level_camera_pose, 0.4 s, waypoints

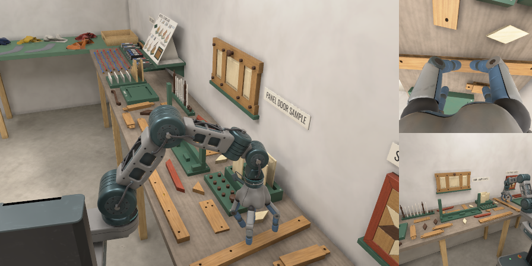R 186 801 818, 3 100 -9, 97 -5 -23, 84, tips 0 -26 158, 26 0 157, 0 77 157, -77 0 157. Base. Camera 888, 1 49 87, 100 -2 0
R547700455503600491597495477084t500500500i500500500m500500500r500500500 B500500500

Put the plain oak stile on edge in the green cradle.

R548714454505599491596492472084i501500500m500499500r501500500
